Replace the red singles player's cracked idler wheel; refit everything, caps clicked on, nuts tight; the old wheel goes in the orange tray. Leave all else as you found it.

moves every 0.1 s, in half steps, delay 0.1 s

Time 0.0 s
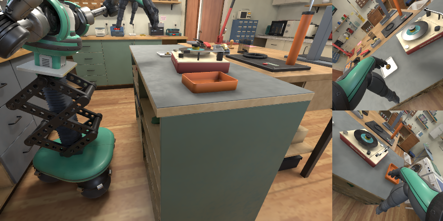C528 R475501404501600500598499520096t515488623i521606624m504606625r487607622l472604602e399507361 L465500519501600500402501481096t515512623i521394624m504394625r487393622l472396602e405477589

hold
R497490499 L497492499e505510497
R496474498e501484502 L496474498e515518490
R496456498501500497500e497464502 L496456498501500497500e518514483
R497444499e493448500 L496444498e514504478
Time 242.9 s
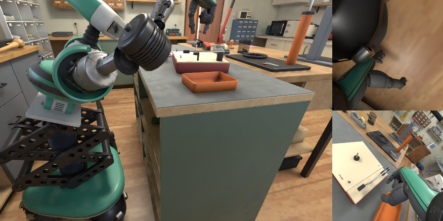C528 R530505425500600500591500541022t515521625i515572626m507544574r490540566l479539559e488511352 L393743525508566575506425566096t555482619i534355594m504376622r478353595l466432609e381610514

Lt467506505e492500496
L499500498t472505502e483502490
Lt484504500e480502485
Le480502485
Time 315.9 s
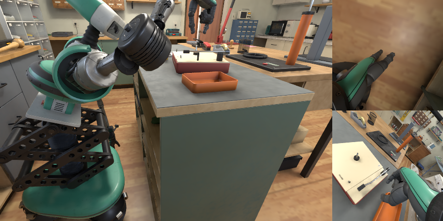C528 R530505425500600500591500541022t515521625i515572626m507544574r490540566l479539559e488511352 L410737516571567479564426480045t569412586i534354593m504351606r478355597l439375573e377604526

L501500502
hold
Ll509501507
Ll516506516
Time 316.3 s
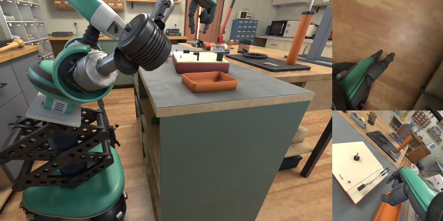C528 R530505425500600500591500541022t515521625i515572626m507544574r490540566l479539559e488511352 L410737516571567479564426481045t569412586i534354593m504351606r478355597l438375573e377604527

Ll516505514
Ll516508512
Ll508515513
Ll501517512
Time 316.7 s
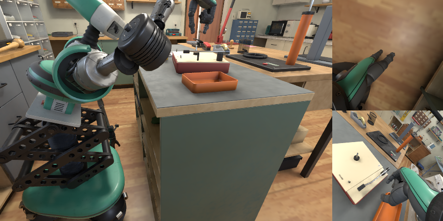C528 R530505425500600500591500541022t515521625i515572626m507544574r490540566l479539559e488511352 L410737516571567479564426481045t569412586i534354593m504351606r478355597l460384593e377604527

Ll499518510
Ll501519508
Ll503519506
Ll504519504
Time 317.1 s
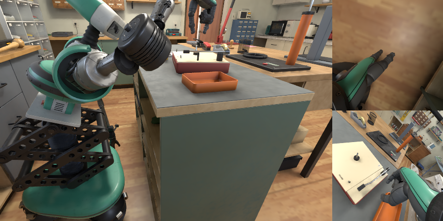C528 R530505425500600500591500541022t515521625i515572626m507544574r490540566l479539559e488511352 L410737516571567479564426481045t569412586i534354593m504351606r478355597l461408607e377604527

Ll504518502
Ll504514500
Ll502508500
hold
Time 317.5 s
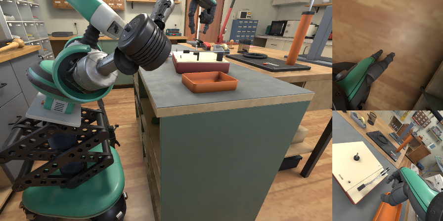C528 R530505425500600500591500541022t515521625i515572626m507544574r490540566l479539559e488511352 L410737516571567479564426481045t569412586i534354593m504351606r478355597l466430609e377604527

B497495500
B494488500
B494485500
B496490500
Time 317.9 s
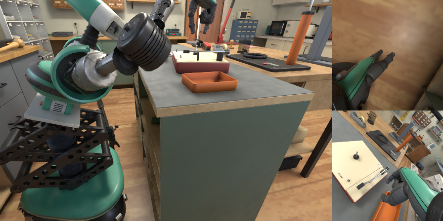C528 R530504421500600500591500541022t515521625i515572626m507544574r490540566l479539559e488511348 L410737512571567479564426481045t569412586i534354593m504351606r478355597l466431609e377604522

hold
hold
hold
hold
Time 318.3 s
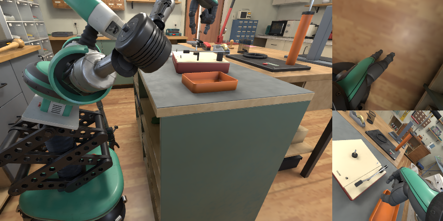C528 R530505421500600500591500541022t515521625i515572626m507544574r490540566l479539559e488511347 L410737511571567479564426481045t569412586i534354593m504351606r478355597l466431609e377604521

hold
hold
hold
L493500497500498500500
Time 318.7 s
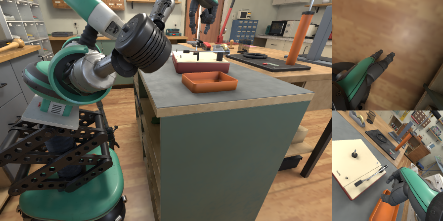C528 R530505420500600500591500541022t515521625i515572626m507544574r490540566l479539559e488511347 L410737511571567479564426481045t569412586i534354593m504351606r478355597l466431609e377604522

L488500496498496501500
L485502496498496501500
L486502497498496501500
L484502494498496501500
